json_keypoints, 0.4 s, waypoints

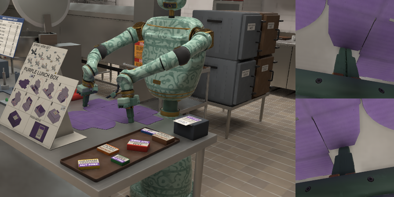R 537 -188 914, 1 -22 -98, 100 2 1, 0. L 526 167 914, 0 21 -98, -100 -3 0, 1. Base. Camera 1674 1295 1498, -72 -64 -28, -67 74 4
{"right": {"points": [535.8, -162.3, 1031.0, 527.3, -188.6, 913.8, 547.3, -188.1, 914.0]}, "left": {"points": [526.4, 141.0, 1031.1, 515.6, 166.3, 913.9, 536.3, 166.9, 913.9]}, "base": [0.0, 0.0, 0.000]}

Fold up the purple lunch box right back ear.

{"right": {"points": [533.7, -154.2, 1026.1, 523.7, -178.2, 908.5, 543.7, -178.3, 908.5]}, "left": {"points": [536.5, 139.2, 1027.0, 524.5, 163.2, 909.4, 549.5, 163.2, 909.5]}, "base": [-0.1, 0.0, 0.000]}
